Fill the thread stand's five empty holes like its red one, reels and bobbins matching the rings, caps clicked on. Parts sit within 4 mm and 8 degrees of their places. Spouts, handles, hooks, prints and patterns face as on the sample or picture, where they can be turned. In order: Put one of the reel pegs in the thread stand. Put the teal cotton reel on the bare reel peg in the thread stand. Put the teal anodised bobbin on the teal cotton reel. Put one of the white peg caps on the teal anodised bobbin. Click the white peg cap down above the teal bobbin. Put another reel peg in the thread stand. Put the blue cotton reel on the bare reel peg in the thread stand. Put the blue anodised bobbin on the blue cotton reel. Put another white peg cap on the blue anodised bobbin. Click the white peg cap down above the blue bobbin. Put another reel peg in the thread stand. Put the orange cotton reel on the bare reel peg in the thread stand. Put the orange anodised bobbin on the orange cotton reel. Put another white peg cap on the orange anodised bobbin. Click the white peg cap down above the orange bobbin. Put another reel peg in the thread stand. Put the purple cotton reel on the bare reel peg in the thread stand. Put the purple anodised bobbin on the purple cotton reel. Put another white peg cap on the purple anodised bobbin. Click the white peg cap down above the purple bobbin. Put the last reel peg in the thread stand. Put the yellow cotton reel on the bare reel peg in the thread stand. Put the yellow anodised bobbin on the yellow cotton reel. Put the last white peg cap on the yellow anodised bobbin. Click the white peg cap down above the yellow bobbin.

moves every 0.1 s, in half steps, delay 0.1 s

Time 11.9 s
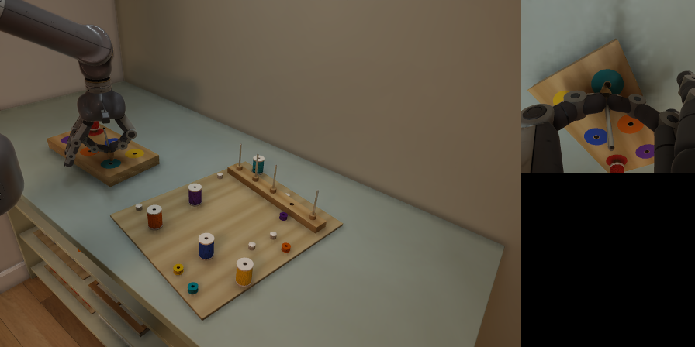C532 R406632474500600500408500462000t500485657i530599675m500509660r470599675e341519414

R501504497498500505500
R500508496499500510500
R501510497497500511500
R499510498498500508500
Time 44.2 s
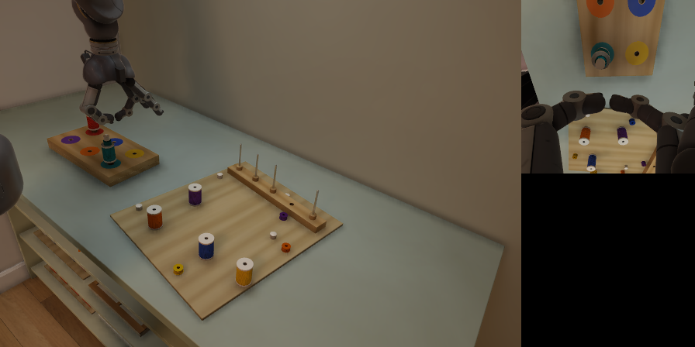C532 R420607469500600501564499577012t500481658i530620661m500516660r470619661e397463408

R605500466500486500500t500497500
R603502467500488500500i500503497
R603504467500488500500m500501500
R605506466499486498500
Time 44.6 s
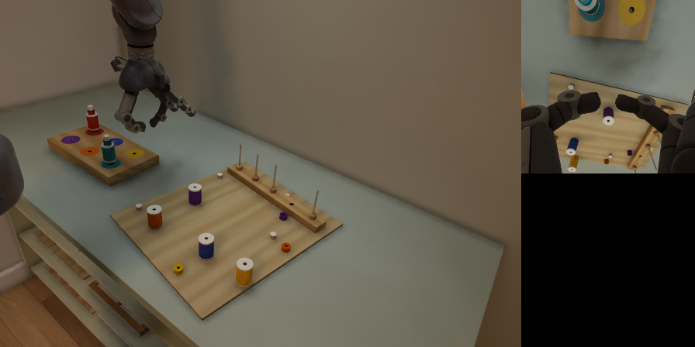C532 R440607463500600501556500583018t500478658i530621661m500519660r470625657e408462407

R605504466499486498500
R605502466500486500500i500504496
R603504467500486500500
R603504467498488501500i500504496
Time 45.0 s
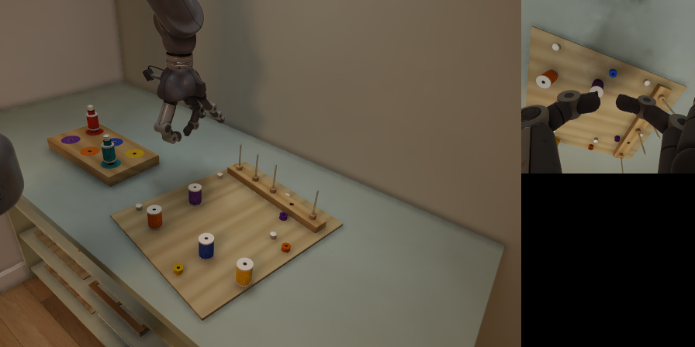C532 R463608456500600500547500588019t500478658i530622659m500520660r470625657e422463405

R603504467499488498500i500503497
R603504467499488498500
R603504467500486500500
R606502468500486500500
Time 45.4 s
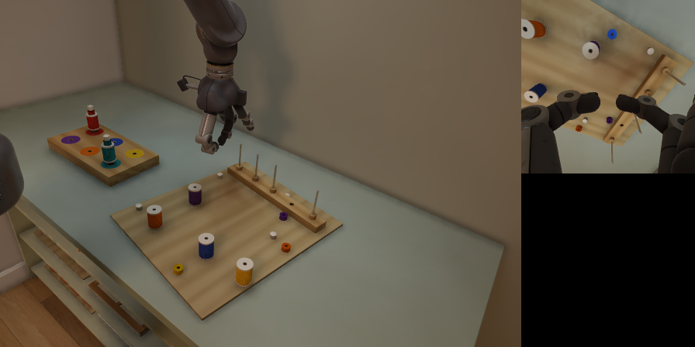C532 R486609448500600499538501593019t500478658i530621660m500520660r470625657e436467402

R605502466500486500500
R603504467500488500500i500503497e554528487
R603504467501488497500
R604504469501486497500
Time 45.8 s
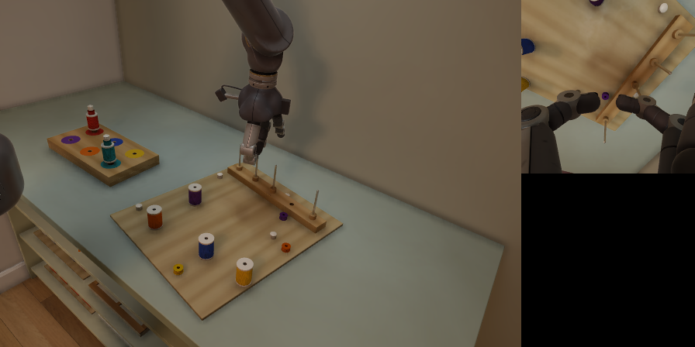C532 R509610441499600499528501596019t500478658i530621661m500520660r470625657e450472399

R605502466500486500500i500503497
R602504466500488500500
R601508468501488497500
R586520474501490497500i500503497
